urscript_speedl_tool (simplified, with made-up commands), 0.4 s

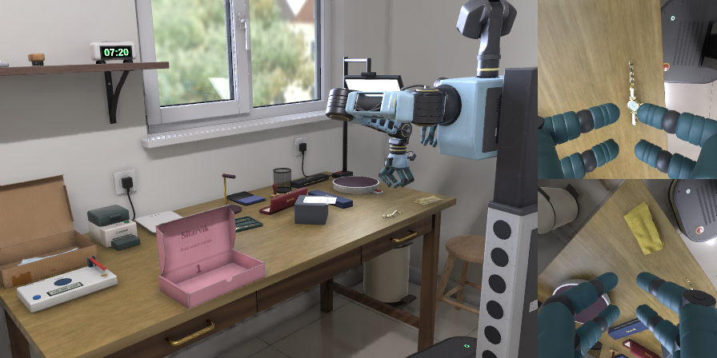R 624 346 1895, -20 98 8, 1 8 -100, 17, tips 19 -16 131, 19 16 131, -19 17 131, -19 -16 131. L 453 486 1718, -3 100 -2, 53 0 -85, 13, tips 19 15 109, 19 -14 109, -19 -15 110, -19 14 109. Base. Camera 584, -1 25 97, 100 3 0

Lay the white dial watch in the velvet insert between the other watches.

right: speedl(in_tool([0.000, 0.000, 0.000, 0.00, 0.00, 0.00]), a=5)
right: rq_move(216)
right: set_thumb([0.000, 0.000, 0.000])
right: set_index([0.000, 0.000, 0.000])
right: set_middle([0.000, 0.000, 0.000])
right: set_ring([0.000, 0.000, 0.000])
left: speedl(in_tool([0.024, 0.010, 0.138, -0.01, -0.09, -0.13]), a=5)
left: rq_move(206)
left: set_thumb([0.000, 0.000, 0.000])
left: set_index([0.000, 0.000, 0.000])
left: set_middle([0.000, 0.000, 0.000])
left: set_ring([0.000, 0.000, 0.000])
set_base([0.000, 0.000, 0.000])
